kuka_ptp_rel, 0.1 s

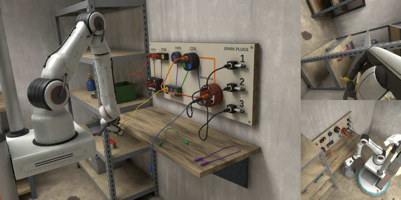R joints -24 40 137 -24 -63 -27, 461 314 735, 58 20 -79, -17 98 12, 0, tips 24 50 155, 26 76 157, 9 65 88, -14 61 79, -31 60 72. Torso joints 512. Base. Camera -118 -1049 1315, 49 83 -26, 85 -52 -7

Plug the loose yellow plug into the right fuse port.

PTP_REL {A1 -0.85, A2 -3.53, A3 1.12, A4 -0.08, A5 3.70, A6 3.67}
GRIP(0.3)
SET_index({index_x -0.2, index_y 0.9, index_z 0.9})
